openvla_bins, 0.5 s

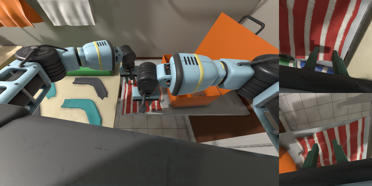R 28 54 483, 1 52 86, -100 3 -1, 35. L -60 -76 634, 0 54 84, -100 2 -1, 33. Base. Head 9 57. Camera 1302, 0 -54 -84

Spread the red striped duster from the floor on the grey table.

127 131 135 125 128 128 81 121 125 140 128 128 128 76 128 128 128 128 128
